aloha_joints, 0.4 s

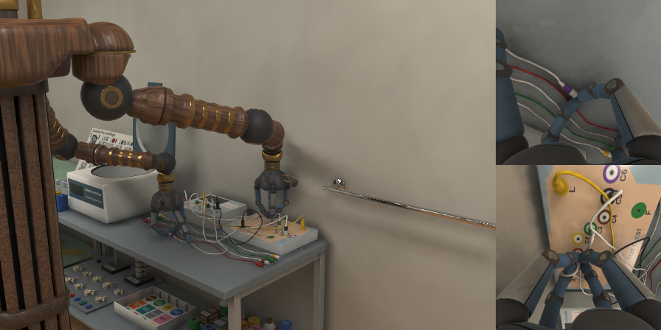R joints 22 75 -101 59 83 -73 -95, 830 -147 78, 0 0 -100, -70 71 0, 5, tips 0 -11 178, 11 1 178, 1 13 178, -14 0 178. L joints 51 55 -108 108 51 -86 56, 550 137 6, 0 -1 -100, -99 15 0, 4, tips 0 12 163, 146 0 157, 0 -12 163, -143 0 160. Torso joints 432. Base. Camera -650 -1413 755, 71 66 -24, 68 -73 -1
[0.891, 0.953, -1.881, 1.887, 0.889, -1.505, 0.970, 0.02, 0.000, 0.012, 0.163, 0.146, 0.000, 0.157, 0.000, -0.012, 0.163, -0.143, 0.000, 0.160, 0.385, 1.315, -1.763, 1.026, 1.445, -1.275, -1.665, 0.03, 0.000, -0.011, 0.178, 0.011, 0.001, 0.178, 0.001, 0.013, 0.178, -0.014, 0.000, 0.178, 0.432, 0.000, 0.000, 0.000]

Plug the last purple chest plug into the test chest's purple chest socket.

[0.889, 0.953, -1.879, 1.884, 0.890, -1.505, 0.968, 0.00, 0.000, 0.003, 0.163, 0.146, 0.000, 0.158, 0.000, -0.003, 0.164, -0.146, 0.000, 0.158, 0.368, 1.288, -1.762, 0.982, 1.435, -1.258, -1.686, 0.00, 0.000, 0.018, 0.156, -0.029, 0.000, 0.144, 0.000, -0.029, 0.143, 0.025, 0.000, 0.145, 0.431, 0.000, 0.000, 0.000]
